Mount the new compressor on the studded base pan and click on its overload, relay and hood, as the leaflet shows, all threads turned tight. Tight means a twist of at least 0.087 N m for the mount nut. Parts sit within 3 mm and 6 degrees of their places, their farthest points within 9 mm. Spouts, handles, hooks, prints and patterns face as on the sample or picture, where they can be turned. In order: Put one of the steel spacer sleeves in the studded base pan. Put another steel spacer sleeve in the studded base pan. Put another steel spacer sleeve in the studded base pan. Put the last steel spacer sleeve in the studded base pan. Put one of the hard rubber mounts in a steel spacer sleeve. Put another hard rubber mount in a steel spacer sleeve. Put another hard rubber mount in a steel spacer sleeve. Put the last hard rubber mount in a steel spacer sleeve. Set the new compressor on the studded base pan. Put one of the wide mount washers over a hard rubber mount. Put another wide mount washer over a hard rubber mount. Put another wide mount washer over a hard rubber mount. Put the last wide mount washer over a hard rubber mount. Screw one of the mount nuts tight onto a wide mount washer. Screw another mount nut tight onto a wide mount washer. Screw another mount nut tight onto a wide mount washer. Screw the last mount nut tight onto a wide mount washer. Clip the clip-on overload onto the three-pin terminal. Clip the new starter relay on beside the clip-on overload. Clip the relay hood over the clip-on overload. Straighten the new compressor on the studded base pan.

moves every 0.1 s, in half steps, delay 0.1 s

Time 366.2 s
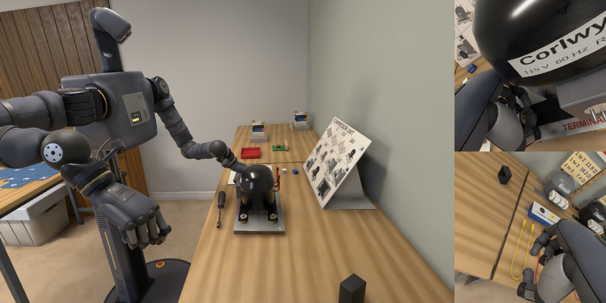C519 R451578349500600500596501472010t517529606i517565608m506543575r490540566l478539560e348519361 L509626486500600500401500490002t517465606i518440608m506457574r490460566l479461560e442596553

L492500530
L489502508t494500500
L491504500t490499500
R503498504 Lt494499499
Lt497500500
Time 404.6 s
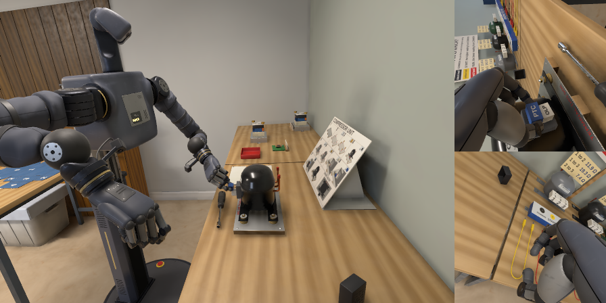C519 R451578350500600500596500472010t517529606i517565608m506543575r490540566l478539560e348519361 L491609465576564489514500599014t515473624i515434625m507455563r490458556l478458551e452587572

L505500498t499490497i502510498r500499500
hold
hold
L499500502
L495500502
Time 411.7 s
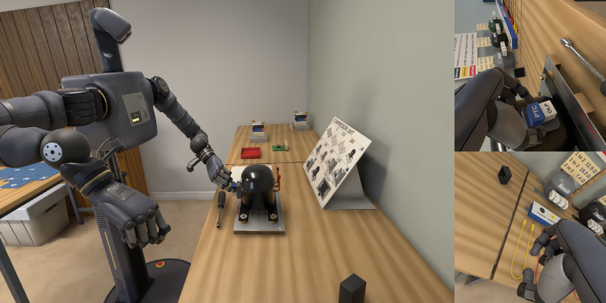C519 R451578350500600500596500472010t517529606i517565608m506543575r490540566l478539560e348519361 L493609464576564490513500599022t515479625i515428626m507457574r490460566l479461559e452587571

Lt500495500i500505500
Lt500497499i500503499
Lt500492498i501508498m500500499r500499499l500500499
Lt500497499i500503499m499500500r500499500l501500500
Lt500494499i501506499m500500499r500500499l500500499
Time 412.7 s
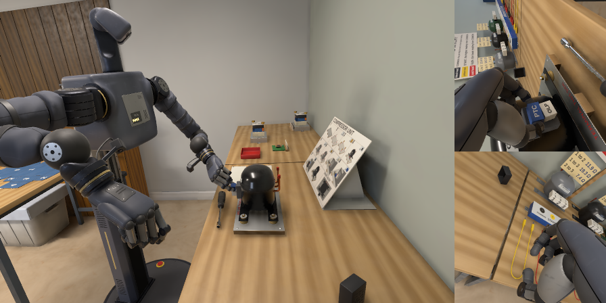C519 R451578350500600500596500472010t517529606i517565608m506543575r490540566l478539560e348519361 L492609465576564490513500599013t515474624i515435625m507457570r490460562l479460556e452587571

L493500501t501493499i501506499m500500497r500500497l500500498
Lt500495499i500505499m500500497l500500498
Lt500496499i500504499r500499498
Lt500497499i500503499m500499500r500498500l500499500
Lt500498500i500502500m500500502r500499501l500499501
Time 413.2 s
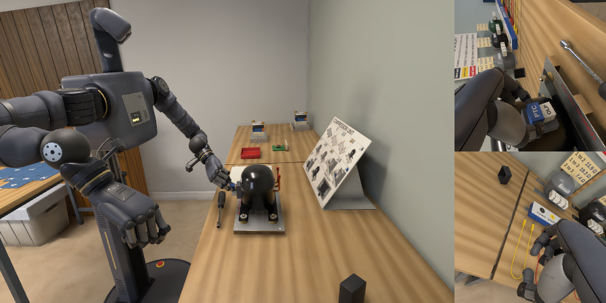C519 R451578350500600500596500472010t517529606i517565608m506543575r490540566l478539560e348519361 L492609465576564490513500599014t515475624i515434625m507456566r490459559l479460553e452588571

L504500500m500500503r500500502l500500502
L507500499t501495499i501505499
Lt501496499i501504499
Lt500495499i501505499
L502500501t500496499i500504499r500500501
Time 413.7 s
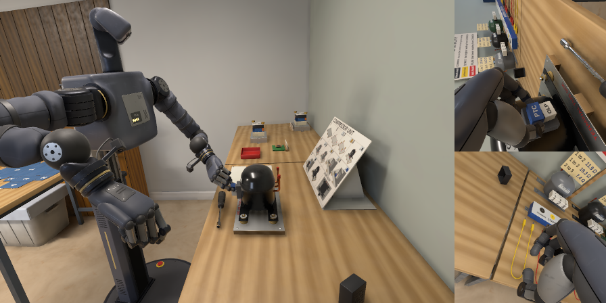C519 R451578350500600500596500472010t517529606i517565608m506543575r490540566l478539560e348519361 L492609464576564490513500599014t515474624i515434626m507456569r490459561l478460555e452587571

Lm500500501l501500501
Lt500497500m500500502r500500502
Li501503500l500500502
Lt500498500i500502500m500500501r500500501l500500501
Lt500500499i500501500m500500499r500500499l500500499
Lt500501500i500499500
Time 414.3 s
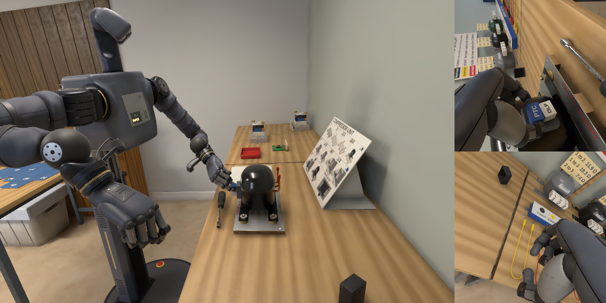C519 R451578350500600500596500472010t517529606i517565608m506543575r490540566l478539560e348519361 L493609465576564490513500599015t515475625i515433626m507457570r490459563l479460557e452587571

Lt500503500i500497500
Lt500504500i500496500
Lt500506500i500493500m500500501r500500501l500500501
Lt500504500m500500502r500500502l500500502
hold
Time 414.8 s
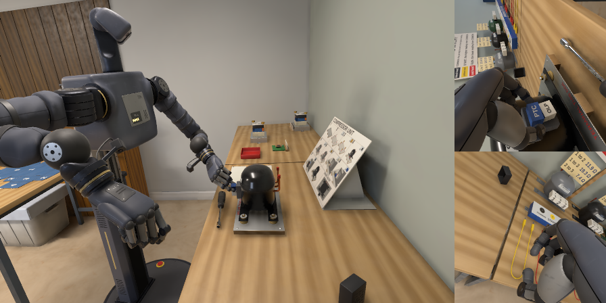C519 R451578350500600500596500472010t517529606i517565608m506543575r490540566l478539560e348519361 L493609465576564490513500599023t515480624i515428626m507457570r490459562l479460556e452587571

Lm499500503r500500502l500500502
Lm499500503r500500502
Ll500500502
hold
L493500501r500501501
L483500503l501501500
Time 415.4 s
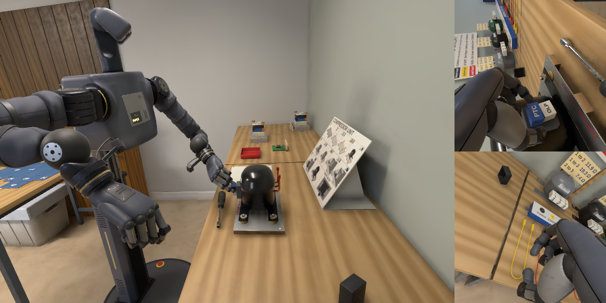C519 R451578350500600500596500472010t517529606i517565608m506543575r490540566l478539560e348519361 L492609465576564490513500599026t515481624i515425626m506457574r491459565l478460559e452587571

L476500513
L475500528
L485502535
L501502531
L513502519e508484521
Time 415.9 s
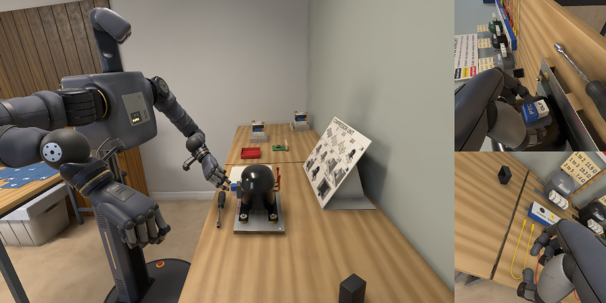C519 R451578350500600500596500472010t517529606i517565608m506543575r490540566l478539560e348519361 L488609471576564490513500599026t515481625i515425626m506457574r491460566l479461559e449586578

L519502507
L521500497
L529500496
L536502495i499498500
L542502496i498497500
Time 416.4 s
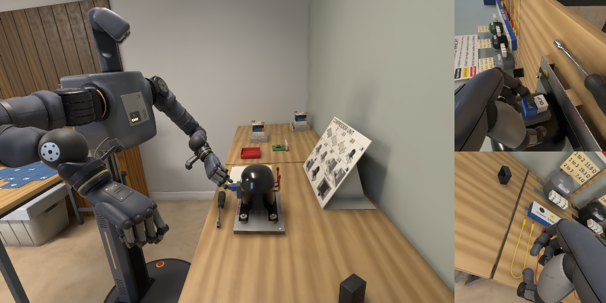C519 R450578350500600500596500472010t517529606i517565608m506543575r490540566l478539560e348519361 L490609471575565488515501599024t515481625i517429625m506457574r491460566l479461559e452584578

L543502498i497495500
L542504500i497493501
Li496492501
Li496491502
Li495490502
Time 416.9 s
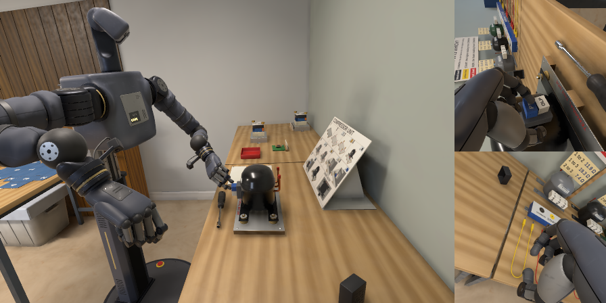C519 R449577350500600500596500472010t517529606i517565608m506543575r490540566l478539560e348519361 L490609470574566487516501599023t515481625i518430624m506457574r491460566l479461559e453584578

L536504504i494490502
L527504504i494489502
L511504505i493489501
L492502503i493489501
L484500488i493490500
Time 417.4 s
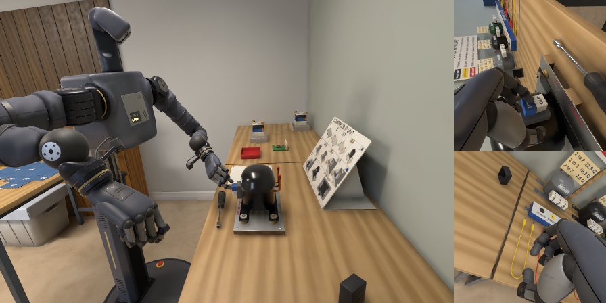C519 R451578350500600500596500472010t517529606i517565608m506543575r490540566l478539560e348519361 L490610471575565489515500599027t515481625i513423626m506457574r491460566l479461559e451585579

L485498466i496494500
L497496461i501505499
L515496474i502508499
L524500487i502508499
L526500497
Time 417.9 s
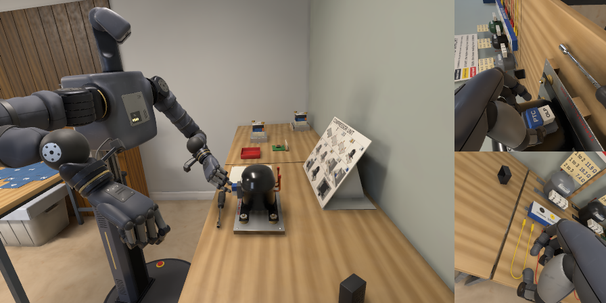C519 R451578350500600500596500472010t517529606i517565608m506543575r490540566l478539560e348519361 L491609464576564490513500599027t515481624i514423625m506457574r491460566l479461559e452587571

L518500500i501502500
hold
hold
hold
hold
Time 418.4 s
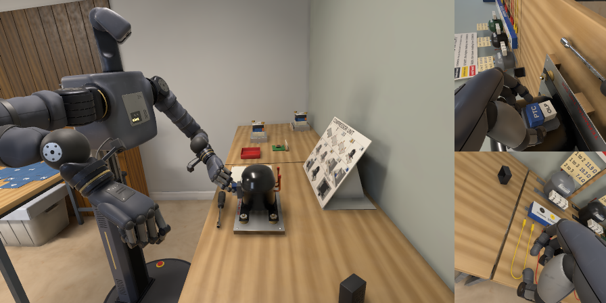C519 R451578350500600500596500472010t517529606i517565608m506543575r490540566l478539560e348519361 L493609464576564490513500599026t515481625i515425625m506457574r491460566l479461559e453587571

Lt500495500i500505500
hold
Lt500495500
Lt500495500i500505500
Lt500496500i500505500
Lt500499500i500502500
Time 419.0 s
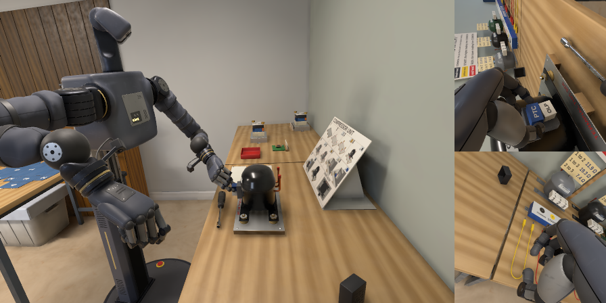C519 R451578350500600500596500472010t517529606i517565608m506543575r490540566l478539560e348519361 L493609464576564490513500599016t515475625i516431625m506457574r491460566l479461559e453587571

Lt500496499i500503499
Lt500492498i500507498m500500497r500500498l500499498
Lt501489497i501510497r500500497
Li501509498m500500497l501500497
Lt501489498i501510498m500500497r500500497l501500497
Lm500500497r500500497
Lm500500497l500500498
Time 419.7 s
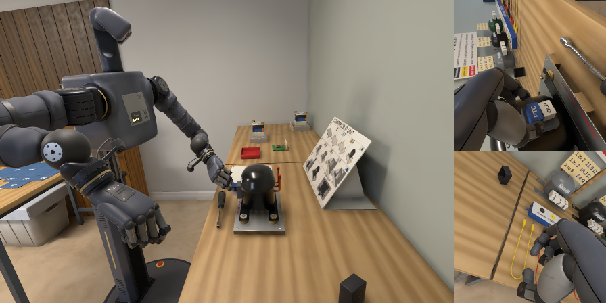C519 R451578350500600500596500472010t517529606i517565608m506543575r490540566l478539560e348519361 L493609465576564490513500599013t515473624i515434625m506457570r491460562l480461556e453587571

Lm500500497r499500497l500500498
L498500499
L493500501t500490497i501508498m500500497r500499497l500499498
L491500500m500500497r500499498l500499498
Lt501491498i501507498
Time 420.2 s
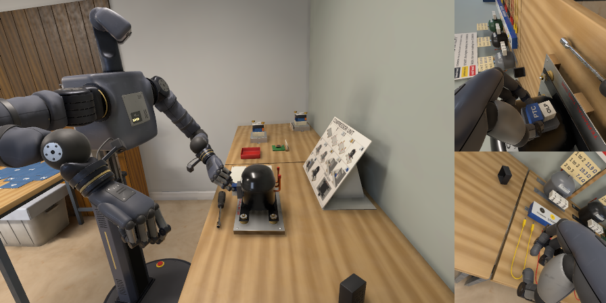C519 R451578350500600500596501472010t517529606i517565608m506543575r490540566l478539560e348519361 L493609465576564490513500599013t514473624i515433625m506457565r490460558l479460552e452587571

Lm500499498r499499499l500499499
Lt502490498i502509498l500499499
Lt502489497m500498499r500499499
Lt501495499i501505499m501500500
L496498500t499500500i499500500m500501501r500501500l500501500
L494498499t500502500i500498500r500501501
L488496501t500503500i500497500
L477490507t500504500i500496500
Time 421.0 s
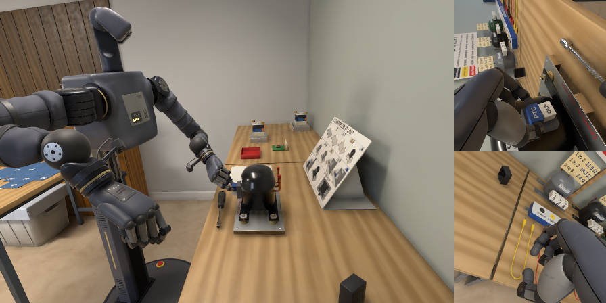C519 R451578350500600500596500472010t517529606i517565608m506543575r490540566l478539560e348519361 L492609465576564490513500599017t514476625i515432625m506456564r490460557l478460551e452587571

L464484516t501508500i500492500m500500503r500500502l501500502
L468474535500496504500m500500506l501501503
L488460563501490512500m500500506r500499505
L518456582501486516500m500500506r500500504l500501505
L545460586500484518500m500500505r500501503
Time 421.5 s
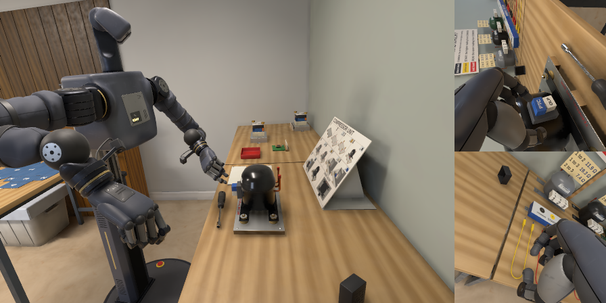C519 R451578350500600500596500472010t517529606i517565608m506543575r490540566l478539560e348519361 L487601477572569495507500600028t515483625i515424625m506457570r490459562l479461555e451583580

L561466585499482520500r500501503
L569470584499482521500r500500502l500500502
L571472583499482520500m500500501r500500502
L573472584499484517500
L571472583499484517500r500500502l501500501
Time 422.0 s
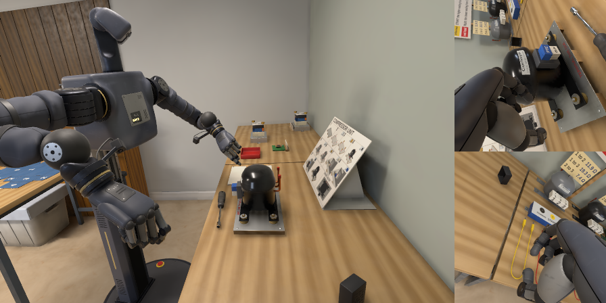C519 R451578350500600500596500472010t517529606i517565608m506543575r490540566l478539560e348519361 L504593500558581504492501600028t515484625i515424625m506457574r490460565l478461559e456566597

L571472583499484517500
L567474578498484519500
L563478572498480523500
L560480569498480523500
L559482570499486517500
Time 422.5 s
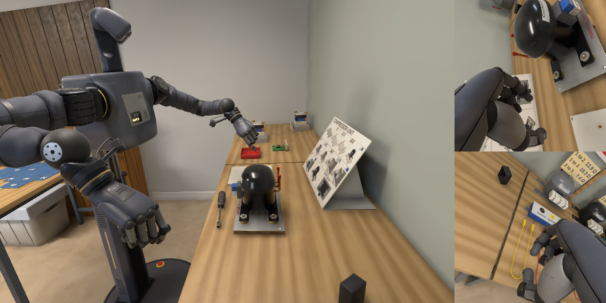C519 R451578350500600500596500472010t517529606i517565608m506543575r490540566l478539560e348519361 L521587520541591510475500597028t515484625i515424625m506457574r490460566l479461560e457552606

L557486571497490510500
L550492566498492508500
L540496555499492506500
L527500537497494505500
L515502520498496504500
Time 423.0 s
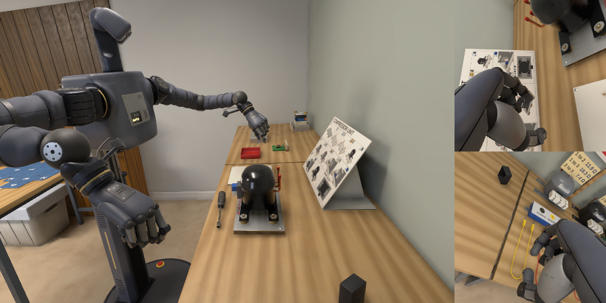C519 R451578350500600500596500472010t517529606i517565608m506543575r490540566l478539560e348519361 L532585536533594511468500595028t515484625i515424625m506457574r490460566l479461560e456546610

hold
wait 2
Rt501500501i500501502
Rt501493509i498509511
Rt501479517i497524517
Rt500468517i498533514 L500500500
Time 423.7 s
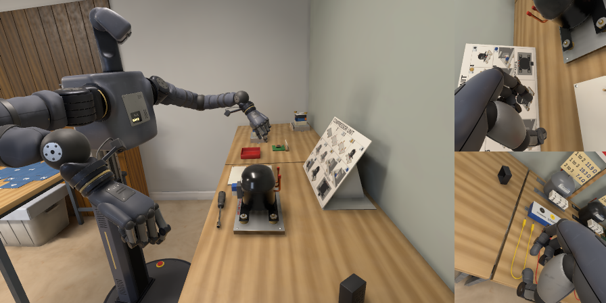C519 R451578350500600500596500472016t518526611i516570615m506543575r490540566l478539560e348519361 L533586537532594511467500594028t515484625i515424625m506457574r490460566l479461560e456546610

Rt498468508i500527505
Rt498479500i501517498
Rt498489497
Rt498495499
Ri500502500
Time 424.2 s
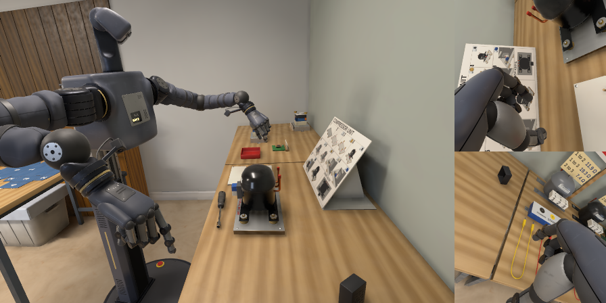C519 R451578350500600500596500472069t516489623i515605623m506543575r490540566l478539560e348519361 L533586537532594511467500595028t515484625i515424625m506457574r490460566l479461560e456546610

R500498500 L500498500
R500490500e500494500 L500490500e502486501
R500474500e500478500 L500474500e501470503
R500458500e497466501 L499458502e500460500
R497448501e497458501 L499446502e500454500
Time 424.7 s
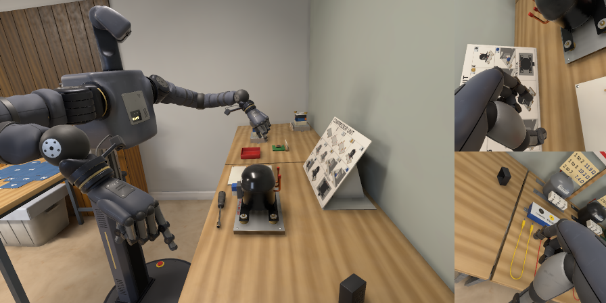C519 R451574350500600500596500472072t515488623i515606624m506543575r490540566l478539560e348515361 L533582537532594511467500595028t515484625i515424625m506457574r490460566l479461560e456541610

R497448501e500454500 L500448500e500452500
R500454500e500454500 L500454500e500454500
R500458500e500454500 L500458500e500456500
R500464500e500456500 L500464500e500458500
R500478500e503466499 L500478500e498468499
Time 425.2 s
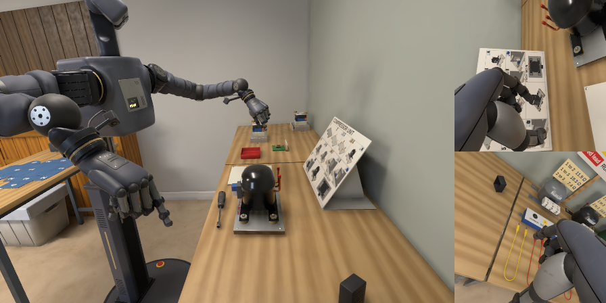C519 R451561350500600500596500472072t515488623i515606624m506543575r490540566l478539560e348503361 L533569537532594511467500595028t515484625i515424625m506457574r490460566l479461560e456529610

hold
hold
hold
hold
hold
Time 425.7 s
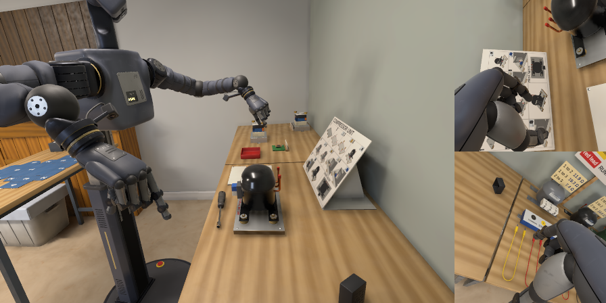C519 R451560350499600500596501472072t515488623i515606624m506543575r490540566l478539560e348501361 L533567537532594511467500595028t515484625i515424625m506457574r490460566l479461560e456527610

B501500503
B504500514
B508500529
R505500503 L504500502 B512501545
L505502504 B515501556
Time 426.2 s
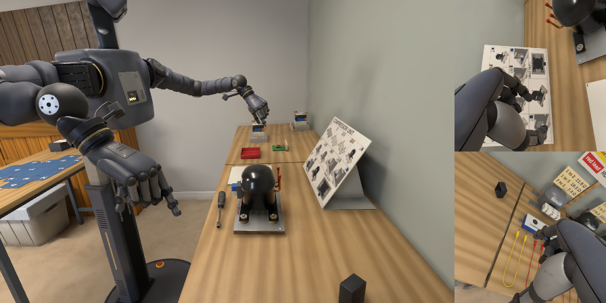C519 R460560353500600500597500477072t515488623i515606624m506543575r490540566l478539560e361501358 L532567544532594513462500593028t515484625i515424625m506457574r490460566l479461560e450527615

R507498503 B517501565
B519501570
L496500503 B520501574
R499500502 B520501573
B519501570
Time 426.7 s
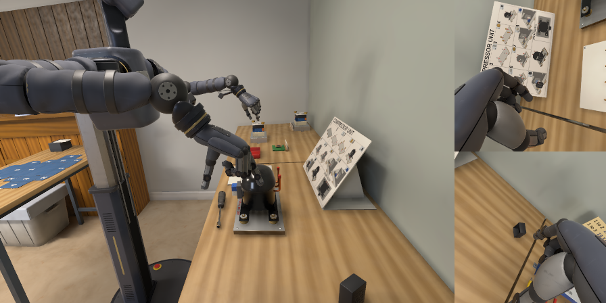C519 R503559377500600500600500502072t515488623i515606624m506543575r490540566l478539560e407501356 L525567580527594520440500580028t515484625i515424625m506457574r490460566l479461560e426527627

B517501562
L500498500 B514501552
R496498498 L499498497 B511501539
R495498496 B507500524
L500498496
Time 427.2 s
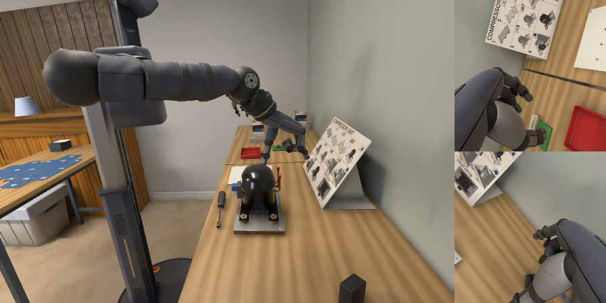C519 R532559402499600500598501522072t515488623i515606624m506543575r490540566l478539560e438501361 L513567605523594525426500567028t515484625i515424625m506457574r490460566l479461560e409527632

R496500494
hold
hold
hold
hold
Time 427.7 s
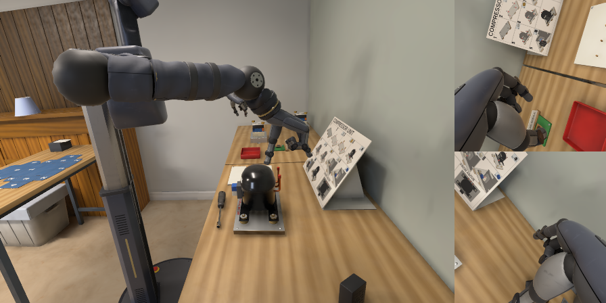C519 R532559402500600500597500522072t515488623i515606624m506543575r490540566l478539560e437501361 L513567605523594526425500567028t515484625i515424625m506457574r490460566l479461560e410527631

hold
hold
R499500497i500499500
R503506493498498499500t500508501i500491502
R509516486496498498500t500511501i500489501
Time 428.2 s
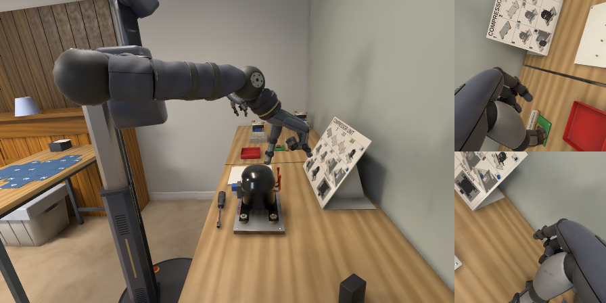C519 R532560402500600500597500523071t515488623i515605624m506543575r490540566l478539560e437501361 L513567605523594525425500567028t515484625i515424625m506457574r490460566l479461560e410527631

R516528476494496499500t500512501i500484501
R520540463492494498500t500507501i500494501l500500499
R528554451488492497500t500515501i500486501m500500498r500500498l500500498
R532564442485490495500t500503500i500497500m500501500r500500499l501500500
R534570439483488494500t500501499i500499499
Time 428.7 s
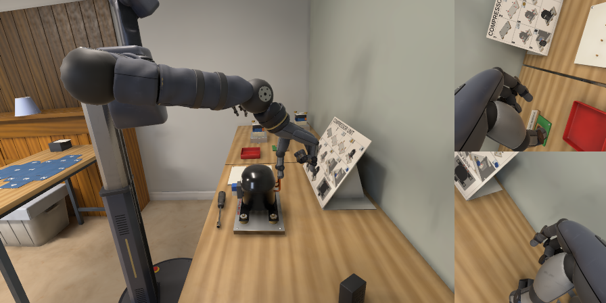C519 R538570392502600492596501528044t515506625i515586626m506543574r490540565l478539559e443501362 L513567605523594525425500567028t515484625i515424625m506457574r490460566l479461560e410527631

R534574439481488493500t500502499i500498499r500500501
R533576440477486491500t501523498i501478498m500500498r500500498l500501498
R532578442477484491500t500501500i500501500m500499500r500500501l499500500
R532578442480486491500l500500501
R531578444482488491500m500500501l500500501
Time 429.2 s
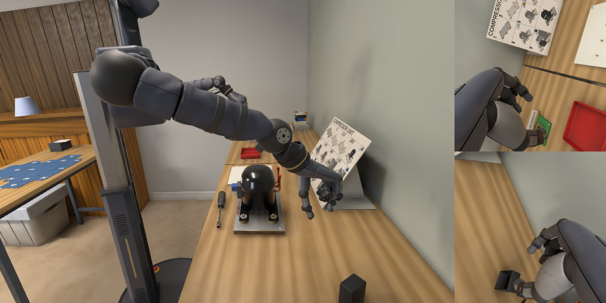C519 R547590376510596475592501540030t515516624i515578625m506543574r490540565l478539559e454504365 L513567605523594525425500567028t515484625i515424625m506457574r490460566l479461560e410527631

R529570449486492493500
R525562457490492493500
R522556459492494494500
R519550465491494496500
R516542470493494497500
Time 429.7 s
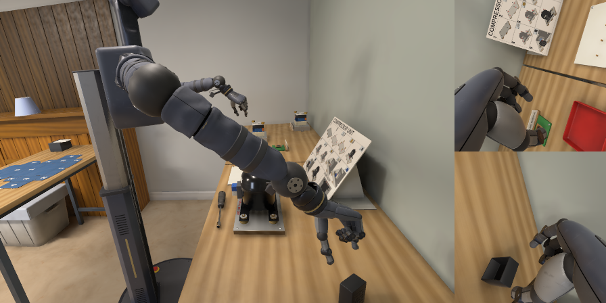C519 R554607364518592466589500546044t515507624i515587625m506544574r490540566l478539560e465512370 L513567605523594525425500567028t515484625i515424625m506457574r490460566l479461560e410527631

R511534477495496497500
R506524483495498497500
R503512493
hold
R500498500
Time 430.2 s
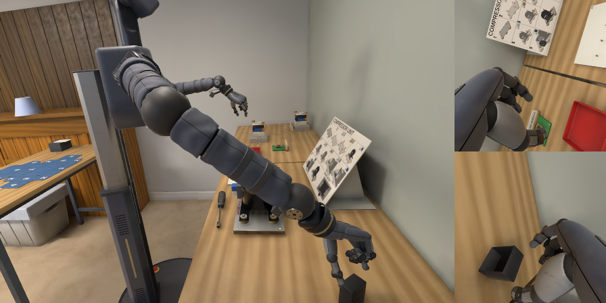C519 R557614359520591463587500549044t515507624i515587625m506544574r490540566l478539560e466520372 L513567605523594525425500567028t515484625i515424625m506457574r490460566l479461560e410527631

hold
hold
hold
R500508500
R500516500
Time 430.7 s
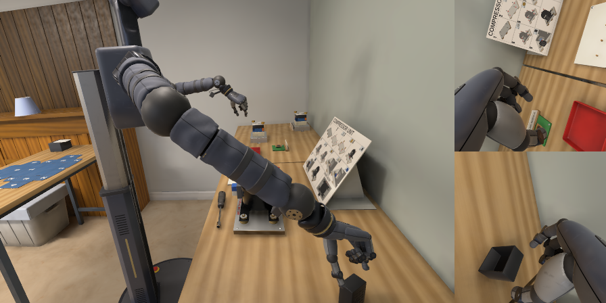C519 R557614359521591463587500549044t515507624i515587625m506544574r490540566l478539560e466520372 L513567605523594525425500567028t515484625i515424625m506457574r490460566l479461560e410527631

R500524500500502500500
R502528501
R504530502
R500530500
R500524500
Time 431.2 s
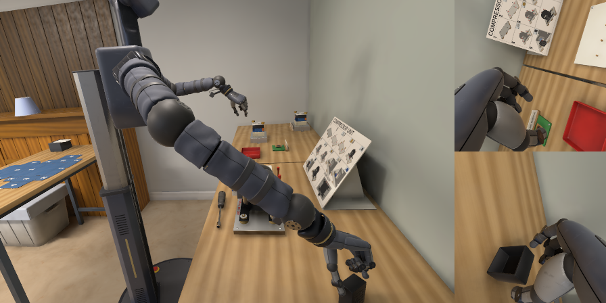C519 R557621359520591463588500548044t515507624i515587625m506544574r490540566l478539560e467527374 L513567605523594525425500567028t515484625i515424625m506457574r490460566l479461560e410527631

R497518501
hold
R500502500
hold
hold
R500500500t500505500i500496500
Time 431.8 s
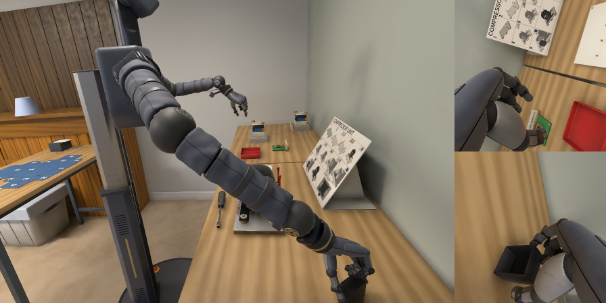C519 R557624359520591463588500548044t515507624i515587625m506544574r490540566l478539560e467530375 L513567605523594525425500567028t515484625i515424625m506457574r490460566l479461560e410527631

Ri500495500
Rt500505500i500495500
Rt500504500i500495500
Rt500503500i500495500
Rt500503500i500495500
Rt500503500i500495500
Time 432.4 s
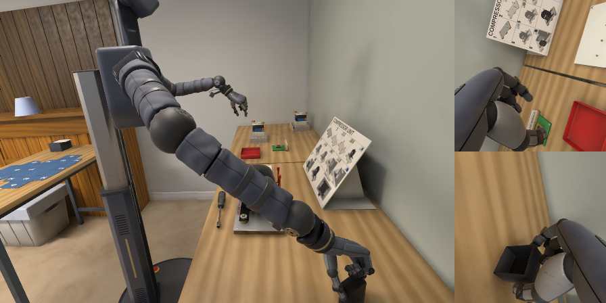C519 R557624359520591463588500548033t515513624i515579625m506544574r490540566l478539560e467530375 L513567605523594525425500567028t515484625i515424625m506457574r490460566l479461560e410527631

Rt500504500i500495500
Rt500502500i500498500r500500499
Rt501506499i501494499m500500498r500500498l501500499
Rt501511499i501490499m500500497r500500497l501500497
Ri501489499m500500497r500500497
Rt501513498i501488498m500500497r500500497
Rm500500497r500500497l501500498
Ri501488498m500500497r500500497l501500498
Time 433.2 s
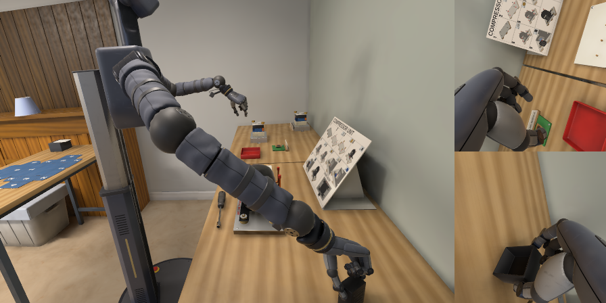C519 R557624359520591463588500548030t515515624i515576625m506544569r490540562l479539556e467530375 L513567605523594525425500567028t515484625i515424625m506457574r490460566l479461560e410527631

Rm500500497r500500497l500500498
Rm500500497r500500497l500500498
hold
Rt500512499m500500497r500501497l500501498
R500492500
R500484500
R500474500m500501498r500501499l500501499
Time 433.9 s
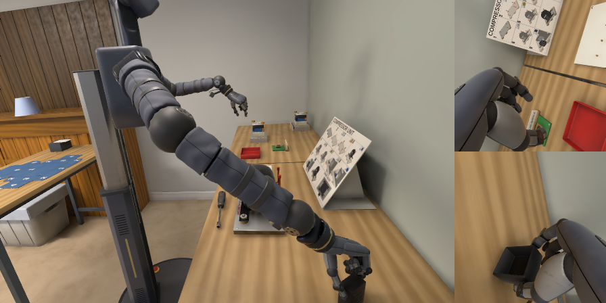C519 R557622359520591463588500548030t515515624i515576625m506544564r490541557l478540552e467528375 L513567605523594525425500567028t515484625i515424625m506457574r490460566l479461560e410527631

R500468500
R500472500
R499480502r499501499l500501499
R499490502
hold
